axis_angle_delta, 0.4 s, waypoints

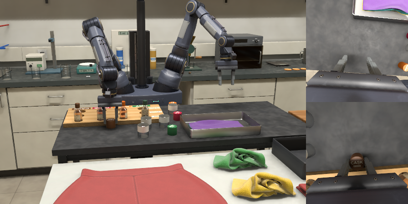R 545 -214 39, 7 0 -100, -1 -100 0, 43. L 356 422 156, 17 0 -99, -1 -100 0, 59. Base. Camera 2005 -223 550, -95 14 -28, 15 99 -1

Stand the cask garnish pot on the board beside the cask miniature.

right position: -1.6 -1.9 11.6; rotation: 0.76 -0.61 0.21 0.1; gripper: 4.0
left position: 0.0 0.0 0.0; rotation: 0.22 -0.97 0.13 0.1
base: 0.0 0.0 0.0
